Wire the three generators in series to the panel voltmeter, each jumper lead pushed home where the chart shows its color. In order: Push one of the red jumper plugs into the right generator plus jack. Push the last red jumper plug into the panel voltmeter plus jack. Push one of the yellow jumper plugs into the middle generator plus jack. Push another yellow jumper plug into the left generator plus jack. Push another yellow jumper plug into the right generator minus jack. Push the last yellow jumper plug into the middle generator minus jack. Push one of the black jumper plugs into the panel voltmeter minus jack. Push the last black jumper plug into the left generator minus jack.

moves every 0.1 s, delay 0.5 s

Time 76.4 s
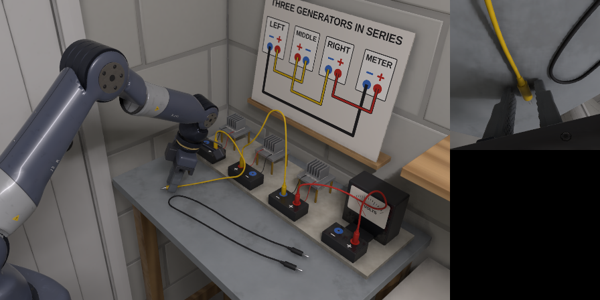C533 R467684489464593493519500402025e444579442

hold
hold
hold
hold
hold
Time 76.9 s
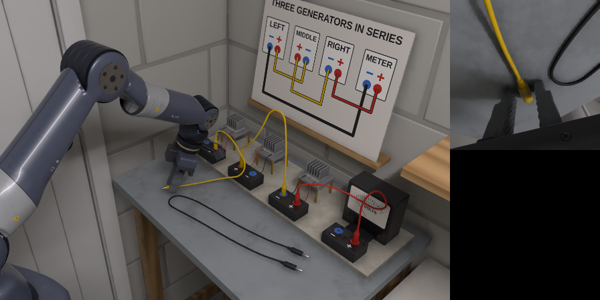C533 R467684489463593493519500402016e444579442

R501489499501500498500
R504478499501501495500
R508474499498501488500
R511479499494500482500
R512483499492499477500
R512486498492499474500
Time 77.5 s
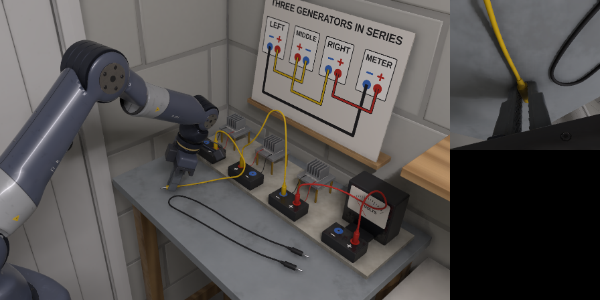C533 R467684489464593493519500402010e444577441

R512489498493499473500
R514490499494499472500
R516490499495498471500
R517490498497498472500
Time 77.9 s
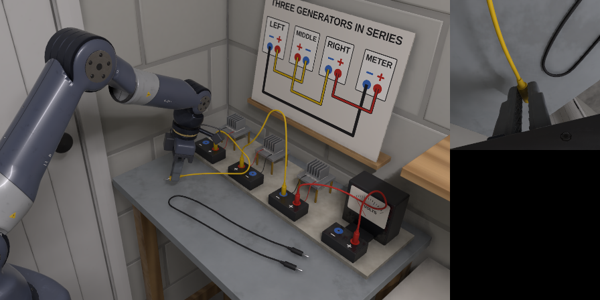C533 R471674489484598488517491402010e436570439

R519491498499496472500
R522492498500495472500
R524492498502493473500
R527493498505491473500
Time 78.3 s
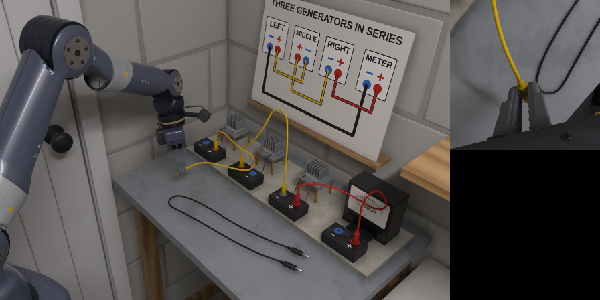C533 R477670489524594478512475404010e427566441

R529493499508489476500
R531495500510487479500
R532496499511486484500
R531497500512485489500
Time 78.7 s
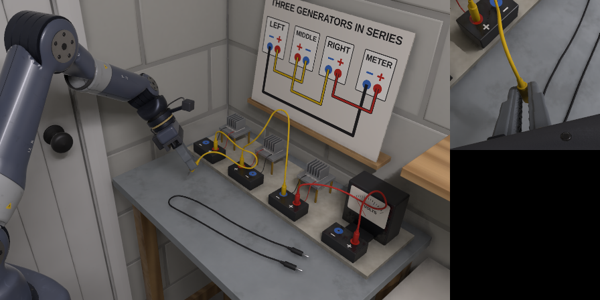C533 R486666488562576479506469405010e423565443

R532499500513485493500
R532501501513487496500
R532502502511490498500
R530503503508494499500
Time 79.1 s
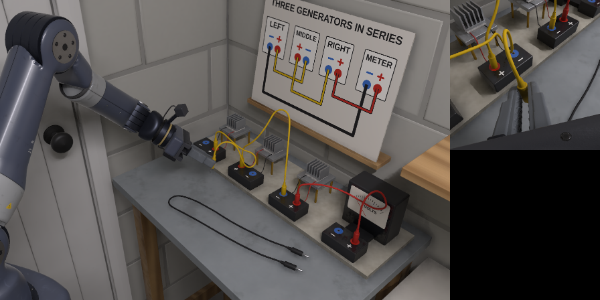C533 R499664489585552500514478403010e426566442

R524503503505498499500
R516503503503500499500
R508501501501501499500
R503500500
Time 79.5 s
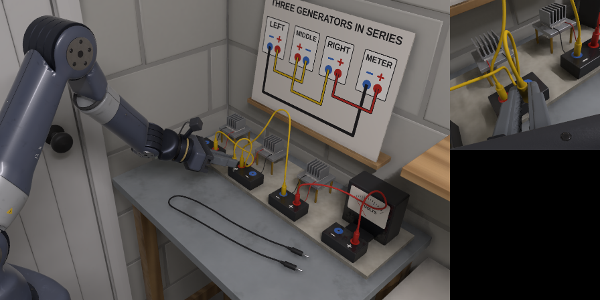C533 R513664489587541527532495405010e436568437

hold
hold
hold
R499501500
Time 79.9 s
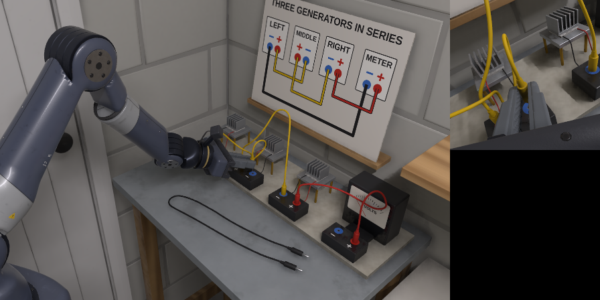C533 R522665491587538532535501406010e441571437

R498502502
R498503502
R498504501
R499504500
R500504499
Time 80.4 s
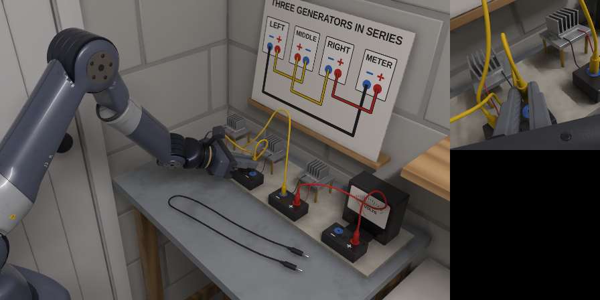C533 R522666491587538532534500406010e441572438

R500505499
R500505499
R499505499
R499505499
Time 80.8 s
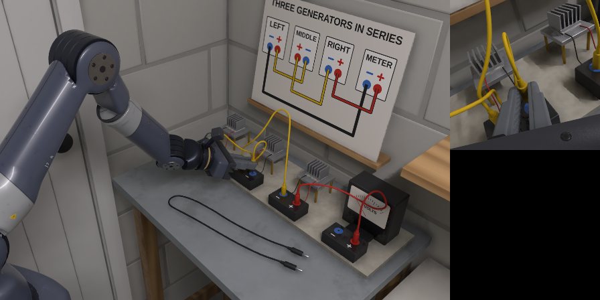C533 R521668492587538532534500406010e441573439

R499506499
R500507499
R500507499
R500508499
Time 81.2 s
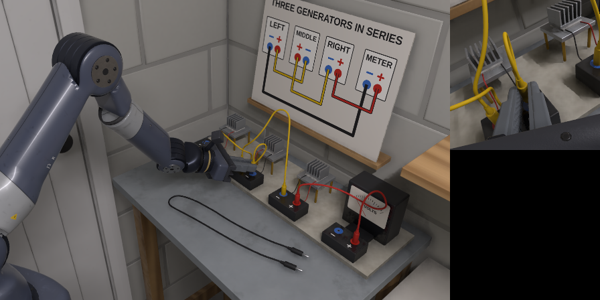C533 R521669492587537532534500406010e442575440

R500509499
R500511499
R500512499499500501500
hold
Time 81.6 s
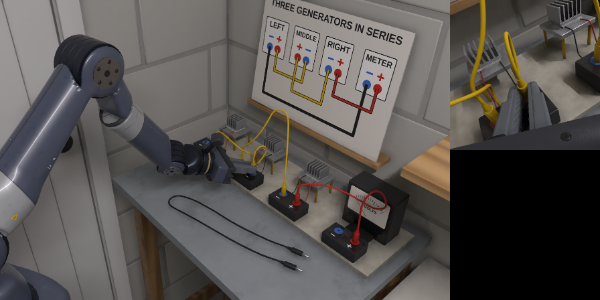C533 R521671492587537532534500406010e443576441

hold
R500504499
R500501499
R500499499
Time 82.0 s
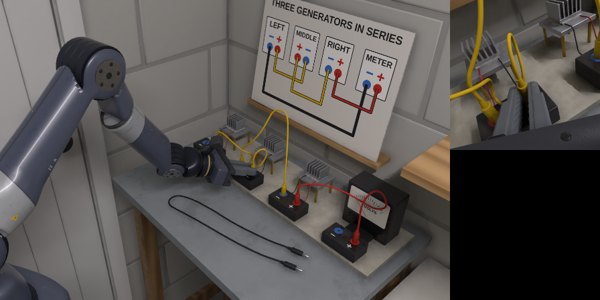C533 R521672492588536532534500406010e443577441

R500498499
hold
hold
R500498499500500500510
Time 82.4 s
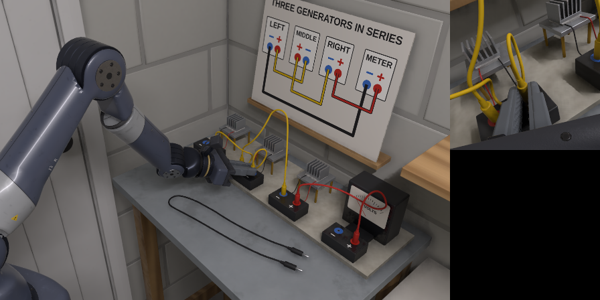C533 R521672492588536532534500406010e443577441

R500499499
hold
hold
R499500499
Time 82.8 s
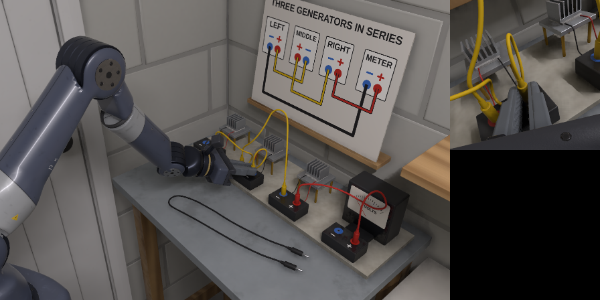C533 R521672492587537532534500406010e443576441

hold
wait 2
R491493495500499501500
R482487491501499502500
R480482486507505506500
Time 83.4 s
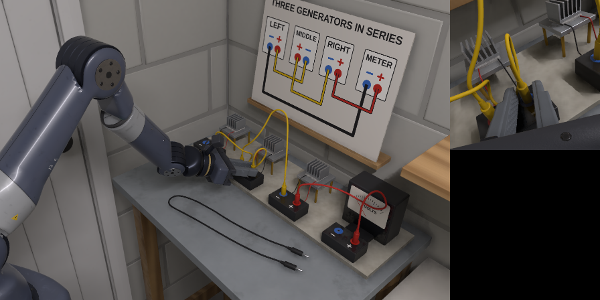C533 R521672492587537532534500406020e443576441

R484482484516512511500
R490485484524518515500
R495489484529523517504
R500493485530525516500
R502494485531526516500
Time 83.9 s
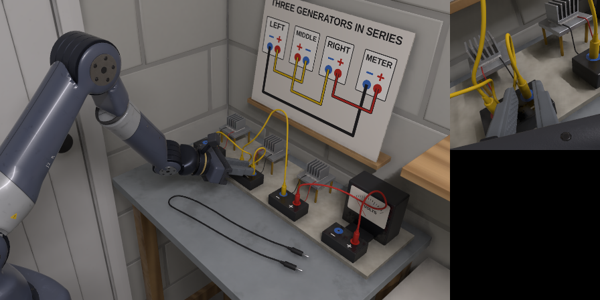C533 R516668490586539532534503406020e439570438

R504495484531527515500
R505495482530528514500
R507496481530529513500
R508498480529529511500
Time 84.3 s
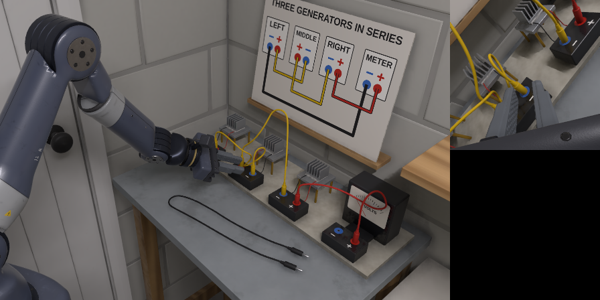C533 R513662483585548523501543410024e434563433

R509498479529531510500
R510499478528531509500
R511500478526532508500
R512501477526533508500
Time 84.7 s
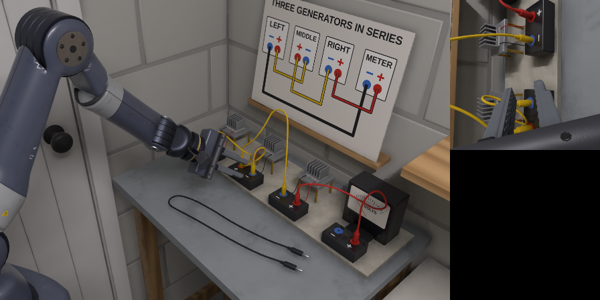C533 R515660476581557513457573447024e434559428

R513502477526534507500
R514503475525535506500
R514504476523536505500
R514504477522536505500
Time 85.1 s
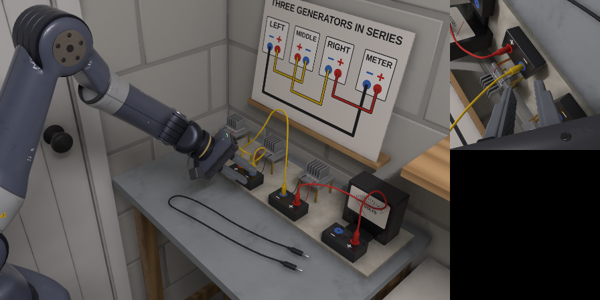C533 R519660467576565503435575508024e436558425

R514505477521537504500
R514505476520537504500
R513507477520537505500
R514507478519537505500
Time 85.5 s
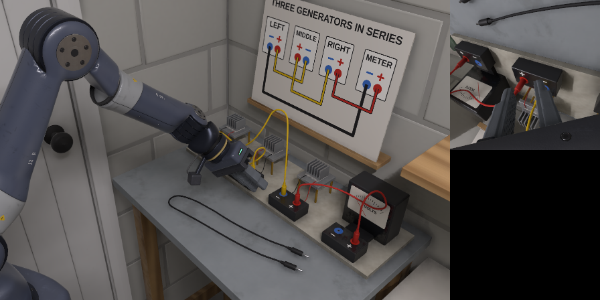C533 R525661457567573492449555566024e440559422

R515509477518537505500
R515511477516535505500
R515514477512529504500
R514516479508520503500
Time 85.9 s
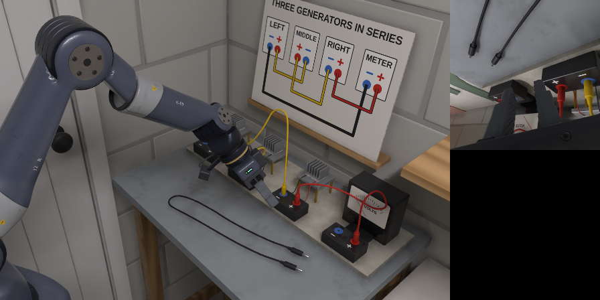C533 R531664447554582481494526596024e447562419

R510516485504511502500
R505513491500504501500
R501507497
R500501499
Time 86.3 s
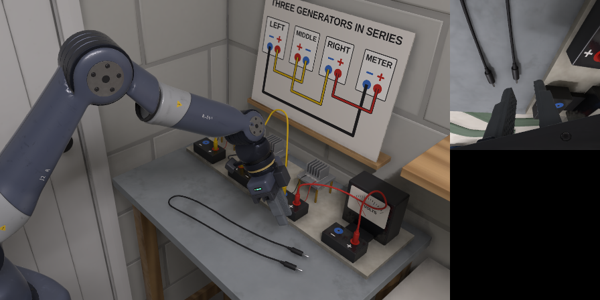C533 R538668437536591479545503589024e456568415

hold
hold
hold
hold
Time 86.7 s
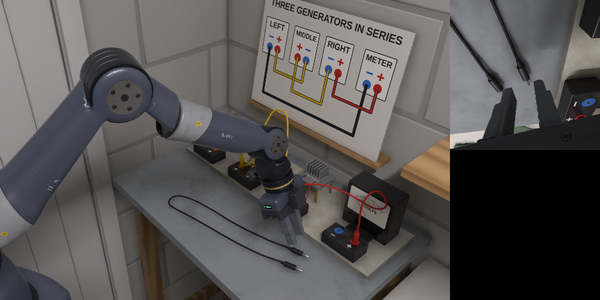C533 R542675431531593478558500581024e460573414

R499499500
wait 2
R501508499500498500500
R503516498500496500500
R502518498
R501516499
R499512500
R499507500
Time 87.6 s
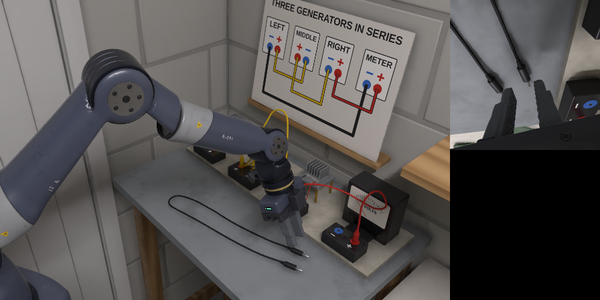C533 R542676431531592478557500582024e461573415

R499503500
hold
hold
R499501499500500501475
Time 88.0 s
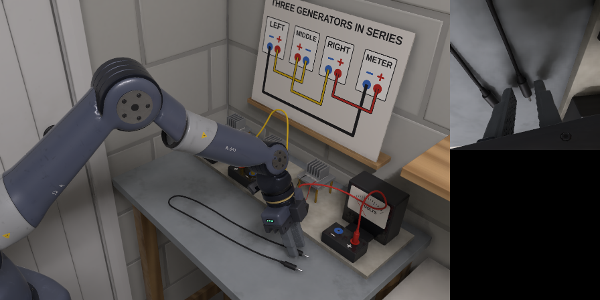C533 R543684431531593479555500583024e463577415

R499500499
R499500499500500500500
hold
hold
hold
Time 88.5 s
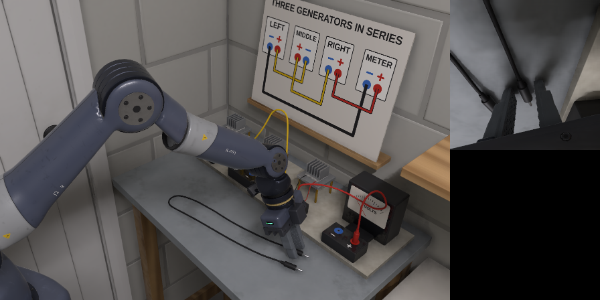C533 R543684431532592479555500584024e464577416

hold
hold
R500488499501501499500
R501476499504503498500
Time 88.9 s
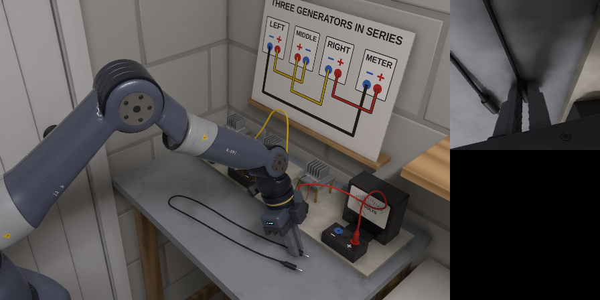C533 R543684431531593479555500584010e464577415

R503471499512509499500
R505474498520515502500
R508478498526519504500
R509482499530521505500
R509486499530521505500
R510487499531521506500
R511489500530521506500
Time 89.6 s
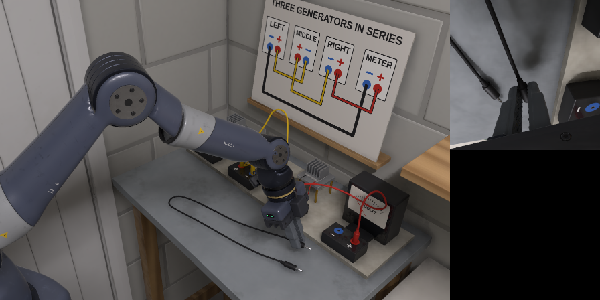C533 R544675431531594487563490577010e461571410

R512491500531521506500
R512492501531521506500
R513493501530521506500
R514495502530521506500
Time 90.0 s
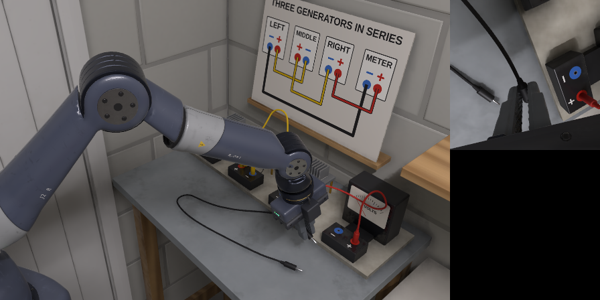C533 R548668430525595520584468544010e462569399

R514496504530521506500
R514497506530521507500
R515499507529521507500
R516501509525518505500
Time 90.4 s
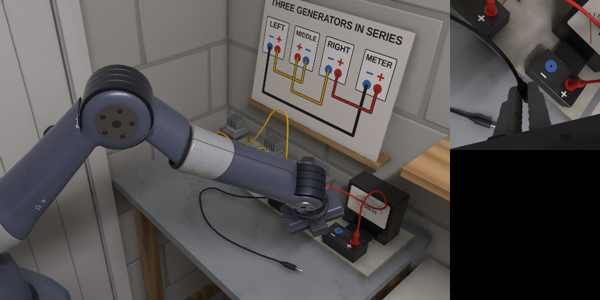C533 R553664431529580553594467499010e466572391

R516502512519513503500
R514502514511506500500
R510503512504501498500
R504501507
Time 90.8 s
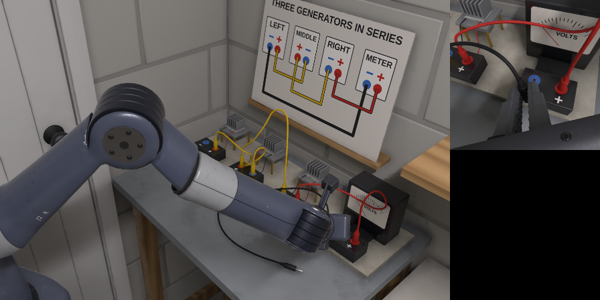C533 R560663432542555572589487457010e470577387

R500499502
hold
hold
R498500500
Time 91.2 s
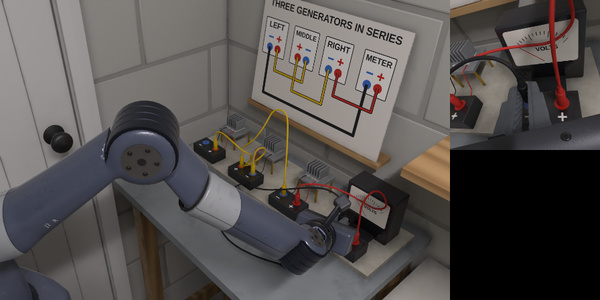C533 R567665437552539576582501443010e475584389

R497502501
R496504501
R497505501
R498504500
R499504500
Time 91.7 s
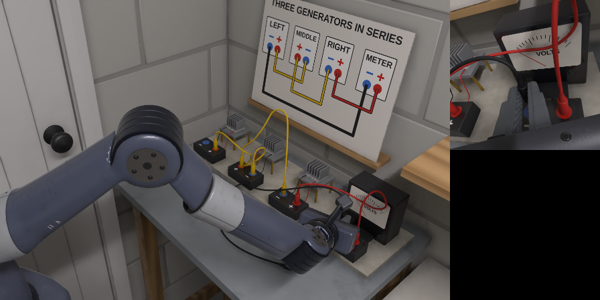C533 R567665438552539576582501443010e475584390

R499504500
R499504500
R499504500
R499505500
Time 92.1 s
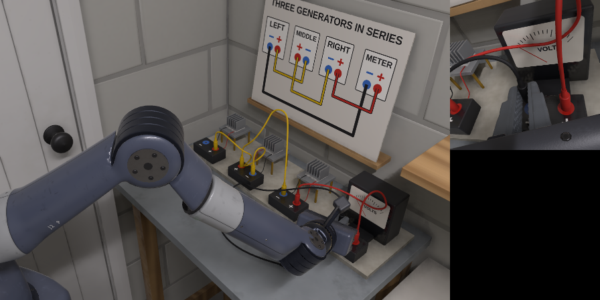C533 R567667439552539576582500443010e475585390

R499506500
R499507500
R499506500
R499508500
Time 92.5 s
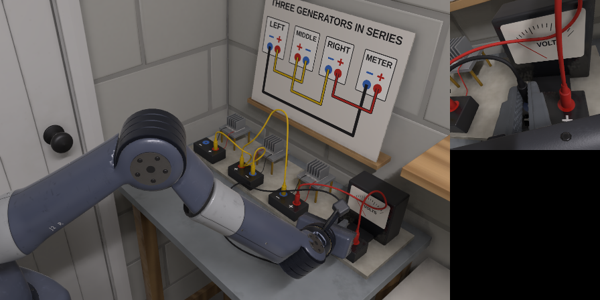C533 R567669439552538576582501443010e476586390

R499509500
R499511500
R499512500499500501500
R499510500
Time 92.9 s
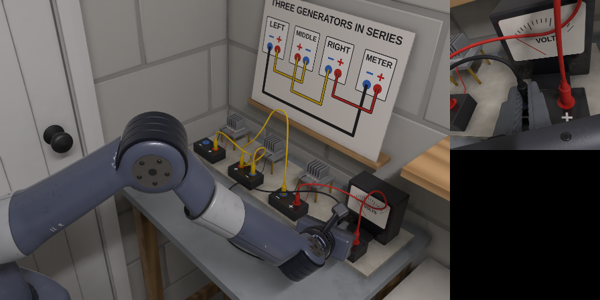C533 R566670439553538576582500443010e476588390

hold
R499510500498500501500
hold
hold
